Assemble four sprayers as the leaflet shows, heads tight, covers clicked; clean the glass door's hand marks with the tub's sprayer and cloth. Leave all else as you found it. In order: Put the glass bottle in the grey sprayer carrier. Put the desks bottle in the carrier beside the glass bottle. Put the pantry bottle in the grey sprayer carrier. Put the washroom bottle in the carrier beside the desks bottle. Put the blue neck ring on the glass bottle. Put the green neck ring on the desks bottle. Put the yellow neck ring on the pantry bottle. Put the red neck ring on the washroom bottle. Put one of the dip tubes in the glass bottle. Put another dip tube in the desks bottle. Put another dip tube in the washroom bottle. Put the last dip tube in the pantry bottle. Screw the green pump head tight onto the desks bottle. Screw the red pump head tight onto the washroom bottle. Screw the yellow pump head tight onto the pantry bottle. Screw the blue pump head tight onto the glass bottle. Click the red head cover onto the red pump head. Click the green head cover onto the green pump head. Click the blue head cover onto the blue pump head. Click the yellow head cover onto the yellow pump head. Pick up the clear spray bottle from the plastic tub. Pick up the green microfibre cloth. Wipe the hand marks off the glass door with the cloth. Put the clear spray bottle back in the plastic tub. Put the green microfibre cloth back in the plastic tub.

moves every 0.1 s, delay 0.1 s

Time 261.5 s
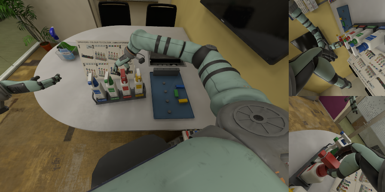C557 R472601357499600502402499479033t513517604i520562605m505562605e562559336 L401578323497535594400500497073t513503604i518418605m503418605e371570211 E476553

R516471500500501500500
R529467501500502500500e525478497
R543476501500503500500
R553489502499503500500
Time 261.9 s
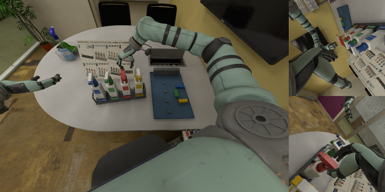C557 R481589357498600502402499481033t513517604i520562605m505562605e569551335 L401578323498535594400500497073t513503604i518418605m503418605e371570211 E476553

R554507503499503499500
R552523503499503499500
R550533502499504500500
R549539502499504499500
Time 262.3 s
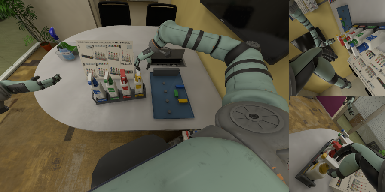C557 R504595359499600502401499486033t513517604i520562605m505562605e588550328 L401578323497535594400500497073t513503604i518418605m503418605e371570211 E476553

R549540502499503499500
R548539502500503499500
R548539502500504499500
R548540501500504500500
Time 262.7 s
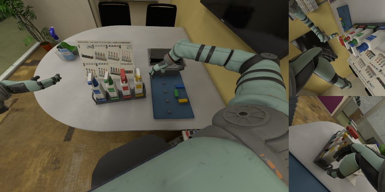C557 R525614360499600501400499492033t513517604i520562605m505562605e601555319 L401578323497535594400500497073t513503604i518418605m503418605e371570211 E476553

R548540502500503500500e515507484
R548539502500503499500
R548539502500504499500
R547539501500504499500
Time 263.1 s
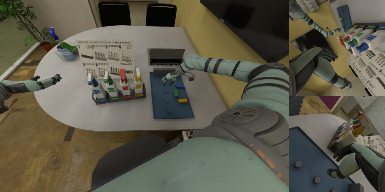C557 R547632361499600501400499497033t513517604i520562605m505562605e609558311 L401578323497535594400500497073t513503604i518418605m503418605e371570211 E476553

R545537501500503499500
R542534501500503499500
R531525501
R519516500500502499500
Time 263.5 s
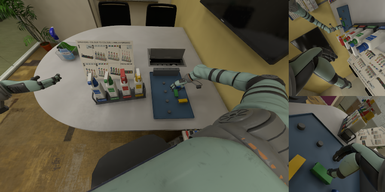C557 R566649362499600500400499502033t513517604i520562605m505562605e611567306 L401578323497535594400500497073t513503604i518418605m503418605e370570211 E476553

R509507500
hold
hold
hold
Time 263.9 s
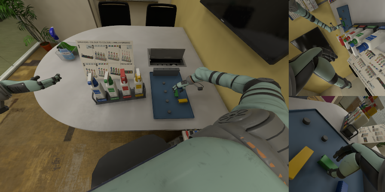C557 R570652362500600500400500504033t513517604i520562605m505562605e611570305 L401578323497535594400500497073t513503604i518418605m503418605e371570211 E476553

hold
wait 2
R499498499
hold
R500498499
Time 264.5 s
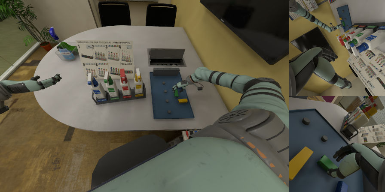C557 R569652362500600500400500504033t513517604i520562605m505562605e611570305 L401578323497535594400500497073t513503604i518418605m503418605e370570211 E476553

hold
R500501499
R500507499
R500511499
R500512499
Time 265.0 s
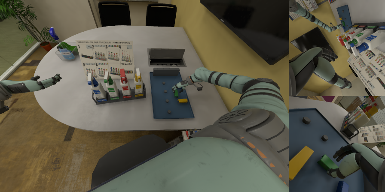C557 R569653362500600500400500503033t513517604i520562605m505562605e610571305 L401578323497535594400500497073t513503604i518418605m503418605e370570211 E476553

R501508499t500506500i500496500m500495500
R500503499t500511500i500490500m500490500
Ri500489500m500490500
Rt500504499i500499500m500499500
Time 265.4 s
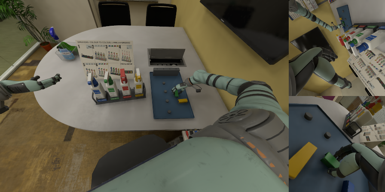C557 R569658362500600500400500503025t513521605i520558605m505558605e609574306 L401578323497535594400500497073t513503604i518418605m503418605e370570211 E476553

Rt501510497i499499499m500498498
Rt502518494i499496498m500495497
R499495498i499493498m500493497
R495487497t501517495i499490498m500490497
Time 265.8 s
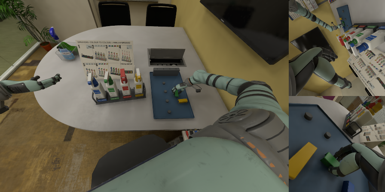C557 R569657362500600500400500504022t513523604i520557605m505557605e609574306 L401578323497535594400500497073t513503604i518418605m503418605e371570211 E476553

R486478494500499500500e505482502
R474470490e506476503
R464466486500499501500e505476503
R456465483500498501500
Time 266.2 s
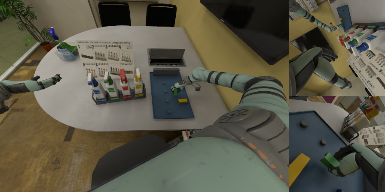C557 R563649360501600500400501503020t513524604i520556605m506556605e611567306 L401578323497535594400500497073t513503604i518418605m503418605e370570211 E476553

R451465482
R450466481500498501500
R451466481
R451466481499498500500
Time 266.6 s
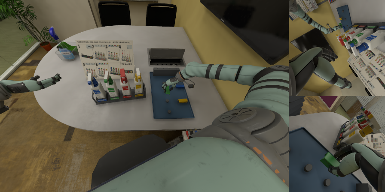C557 R542634353500600501400500500020t513523604i520556605m506556605e611557308 L401578323497535594400500497073t513503604i518418605m503418605e371569211 E476553

R450465482
R450465481500498501500
R451466481
R452466481499499501500e475496522
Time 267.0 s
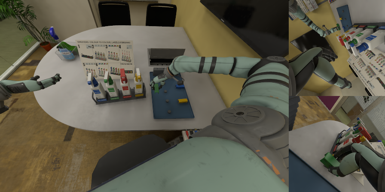C557 R520619345501600501400501498020t513523604i520556605m506556605e605554315 L401578323497535594400500497073t513503604i518418605m503418605e371569211 E476553

R452466482499498501500
R452466481
R452468483500499500500
R451468486500498500500
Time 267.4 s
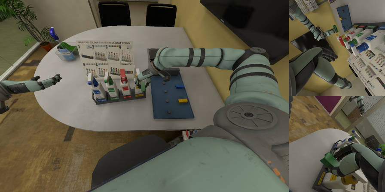C557 R499605337500600500400500496020t513523604i520556605m506556605e593553325 L401578323497535594400500497073t513503604i518418605m503418605e371570211 E476553

R451473494
R452482506500499501500
R452489519
R452495529501499501500
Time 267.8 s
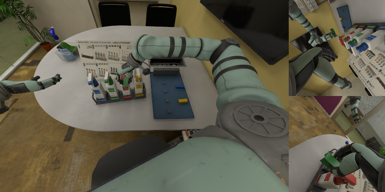C557 R476594335501600500400501493020t513523604i520556605m506556605e572551335 L401578323497535594400500497073t513503604i518418605m503418605e371570211 E476553

R454499532501498501500
R457502531
R466503525
R480504516501500501500
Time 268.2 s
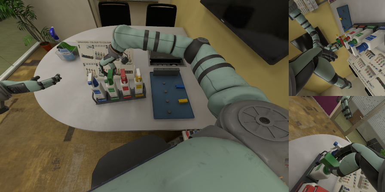C557 R455594348501600499400501491020t513523604i520556605m506556605e549553337 L401579323497535594400500497073t513503604i518418605m503418605e371570211 E476553

R491503509
hold
R502500501501500501500
hold
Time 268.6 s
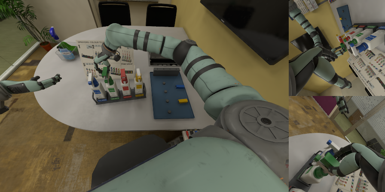C557 R449595352501600500400501491020t513523604i520556605m506556605e542555337 L401578323497535594400500497073t513503604i518418605m503418605e371570211 E476553

R502499500
hold
hold
R503499499
hold
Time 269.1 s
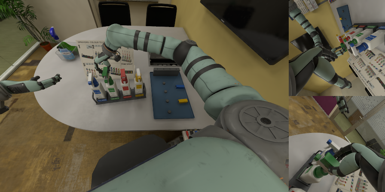C557 R449595353501600500400501491020t513523604i520556605m506556605e542555337 L401578323497535594400500497073t513503604i518418605m503418605e371570211 E476553

R503498500
R502498500
hold
R501499499t502518494i499492497
R501501499499500501500
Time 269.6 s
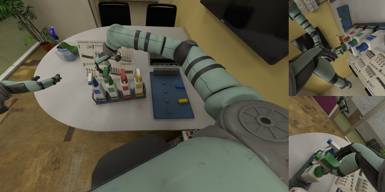C557 R449596353500600500400500491020t513523604i520556605m506556605e542555337 L401578323497535594400500497073t513503604i518418605m503418605e371570211 E476553

R500503500
R500506500499499501500
R501508499
R501509499
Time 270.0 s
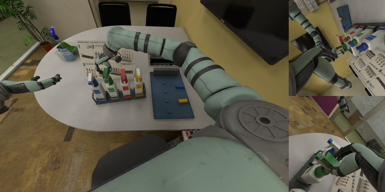C557 R449598353500600499401499490020t513524604i520556605m506556605e542557336 L401578323497535594400500497073t513503604i518418605m503418605e371570211 E476553

R501509499
R502509499
R502509499
R502511500
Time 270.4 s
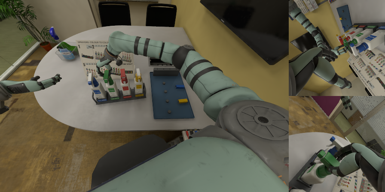C557 R449602353499600499401499490020t513524604i520556605m506556605e542560336 L401578323497535594400500497073t513503604i518418605m503418605e371570211 E476553

R502512501
R501511501
R501504501
R502494500
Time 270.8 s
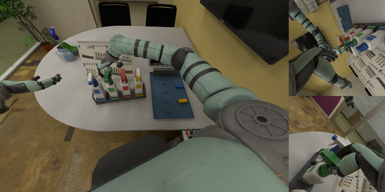C557 R449605353499600499401499490020t514524604i520556604m506556605e541561336 L401579323497535594400500497073t513503604i518418605m503418605e371570211 E476553

R502488499t501513497i499494499m499493498
R502488499t500505499i500498500m500497499
Rt500499500i500500499m500500499
Ri500501500m500501500
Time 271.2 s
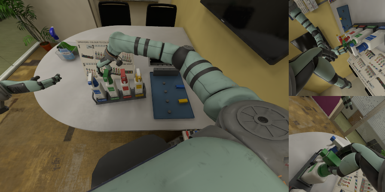C557 R449602353499600499401499490021t513523604i520556605m506556605e542560336 L401578323497535594400500497073t513503604i518418605m503418605e371570210 E476553

R501498499t500499500i500502500m500502500
Rt500498500i500503500m500502500
Rt500497500i500504500m500504500
Ri500502500
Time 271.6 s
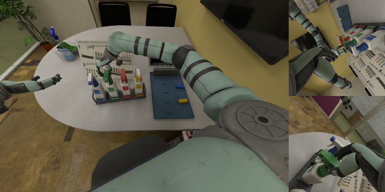C557 R449602353499600499401499490025t513521604i520559605m506558605e542559336 L401578323497535594400500497073t513503604i518418605m503418605e371570211 E476553

Rt500497500
hold
Ri500501500
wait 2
R503490500500501500500
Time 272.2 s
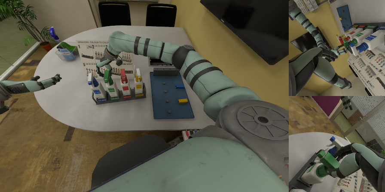C557 R449602353499600499401499490031t513517604i520561605m506562605e542559336 L401578323497535594400500497073t513503604i518418605m503418605e371570211 E476553

R506481502501502500500
R515477510501505500500
R526478519501509499500
R538486528501514499500
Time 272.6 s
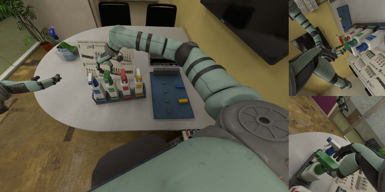C557 R452595355499600500400499494032t513517604i520562605m506562605e545556337 L401578323497535594400500497073t513503604i518418605m503418605e371570211 E476553

R547494536502518498500
R551500536502519498500e536491499
R552505532502520498500
R553513523502520498500
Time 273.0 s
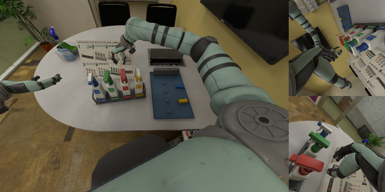C557 R471592370502600502402501519032t513517604i520562605m506562605e560551337 L401578323497535594400500497073t513503604i518418605m503418605e371570211 E476553

R555520513502519497500
R556526506502519497500
R556530502502520498500
R556531501502520498500
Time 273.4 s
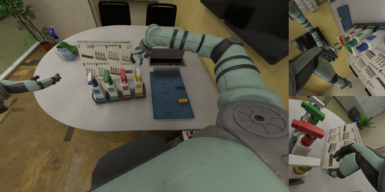C557 R495601377506600504412504548032t513517604i520562605m506562605e579551332 L401578323497535594400500497073t513503604i518418605m503418605e371569210 E476553

R556531501502519497500
R555531501502519497500
R555531501502520498500
R555531500502520498500
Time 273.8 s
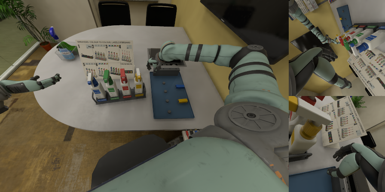C557 R520616378511599505431504573032t513517604i520562605m506562605e594552324 L401578323497535594400500497073t513503604i518418605m503418605e371569211 E476553

R556531501502519497500
R556531501502519497500
R555531501502520498500
R555531501503520498500
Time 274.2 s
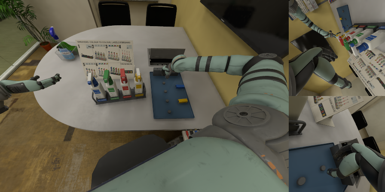C557 R545630379515599503456504590032t513517604i520562605m506562605e604555317 L401578323497535594400500497073t513503604i518418605m503418605e371569211 E476553

R555531501503519497500
R553530501502519497500e505510493
R548527501502517498500
R536519501502513498500
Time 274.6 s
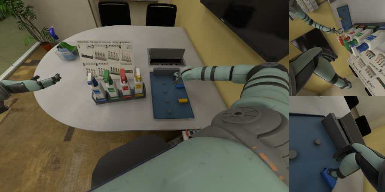C557 R570645380519598501486501599032t513517604i520562605m506562605e608559312 L401578323497535594400500497073t513503604i518418605m503418605e370569211 E476553

R523512500501509498500
R511505499
hold
hold
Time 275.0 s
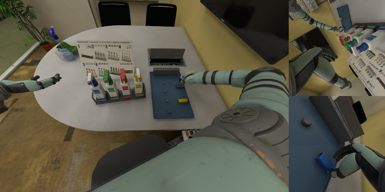C557 R581651380521598500499500600032t513517604i520562605m506562605e608562310 L401578323497535594400500497073t513503604i518418605m503418605e370569211 E476553

hold
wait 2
R498499499
hold
hold
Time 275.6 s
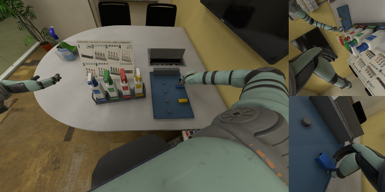C557 R581651380521598500499500600032t513517604i520562605m506562605e608562310 L401578323497535594400500497073t513503604i518418605m503418605e371569211 E476553

hold
R500504499
R500510500
R501512500
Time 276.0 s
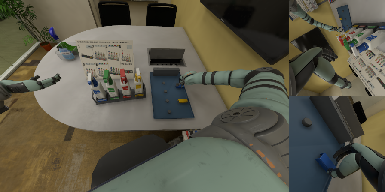C557 R581652380521598500499500600032t513517604i520562605m506562605e608563311 L401578323497535594400500497073t513503604i518418605m503418605e371569211 E476553

R501511499t500503500i500499501m500497500
R500506499t500509500i500493501m500492500
Rt500510500i500489500m500489500
Rt500505499i499497499m499498499
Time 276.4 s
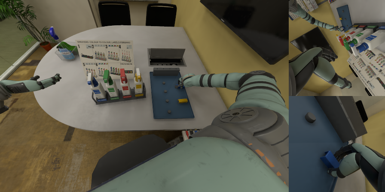C557 R581657380521598500499500600027t513520605i520561606m506559605e607567311 L401578323497535594400500497073t513503604i518418605m503418605e370569211 E476553

Rt500511497i499497499m499496498
Rt501519493i498495497m499494496
R499497499i499492498m500492497
R497490499500499500500t502518494i499491497m500490496
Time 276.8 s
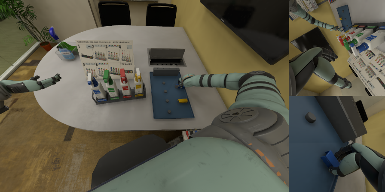C557 R581657380521598500499500600021t513524604i520557605m505557605e607567311 L401578323497535594400500497073t513503604i518418605m503418605e371569211 E476553

R492481498500497500500t501516495
R481470495500493500500
R470462492500489500500t501517495i499491498m499490497
R461459490500485501500
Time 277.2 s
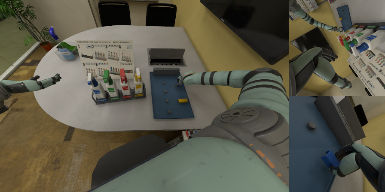C557 R576650379521598501494500600020t513524604i520557605m506557605e608562311 L401578323497535594400500497073t513503604i518418605m503418605e370569211 E476553

R455458489500483501500
R453458489500482500500e496481506
R453458489500482500500e493483508
R453458489499482500500e493485508
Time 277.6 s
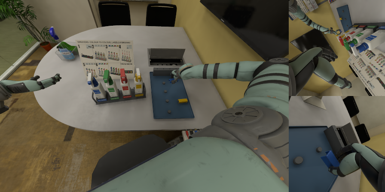C557 R557632376520598507469499595020t513524604i520557605m505556605e609553312 L401578323497535594400500497073t513503604i518418605m503418605e371570211 E476553

R453458489499482500500
R453458489499482500500
R453458489500482501500
R453458489500482501500
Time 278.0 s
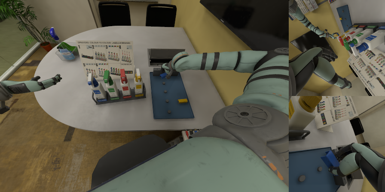C557 R536614371518598512445500583020t513524604i520557605m505556605e605547316 L401579323497535594400500497073t513503604i518418605m503418605e371570211 E476553

R453457489499482500500
R453459488499482500500
R452462489500482501500
R450470488500482501500
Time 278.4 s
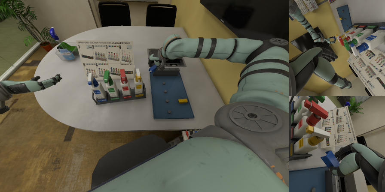C557 R515596367514598516424501565020t513524604i520557605m505556605e597544322 L401579323497535594400500497073t513503604i518418605m503418605e371570211 E476553

R448480488500482500500
R444491487500482500500
R441500486500482501500
R440504487500483501500
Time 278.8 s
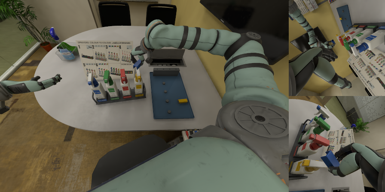C557 R491588362509598519409501541020t513524604i520557605m505556605e581545332 L401579323497535594400500497073t513503604i518418605m503418605e371570211 E476553

R441505487500483501500
R441505486501482501500
R441505486501482501500
R441505486500483501500
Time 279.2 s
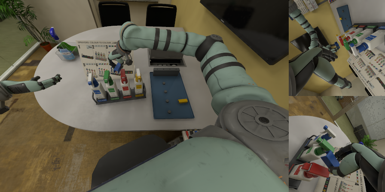C557 R464590356504598521401501515020t513524604i520557605m505556605e558551337 L401579323497535594400500497073t513503604i518418605m503418605e371570211 E476553

R441505487500483501500
R445506488501484501500
R452507489501486501500
R467507493501490501500
